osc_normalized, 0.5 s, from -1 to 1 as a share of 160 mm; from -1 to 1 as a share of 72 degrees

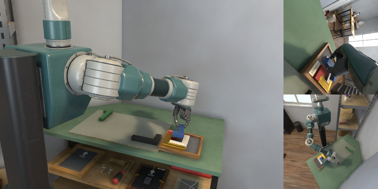R 578 -203 923, -47 -17 -86, 40 -92 -3, 9, tips 15 30 124, 15 65 125, 6 45 63, -10 42 56, -22 41 51. Base. Camera -389 -577 1428, 80 50 -33, 54 -84 3

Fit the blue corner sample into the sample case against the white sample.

[0.007, -0.042, -0.030, -0.002, -0.002, -0.111, 1.00, 0.000, 0.000, 0.000, 0.000, 0.000, 0.000, 0.000, 0.000, 0.000, 0.000, 0.000, 0.000, 0.000, 0.000, 0.000, 0.000, 0.000, 0.000]
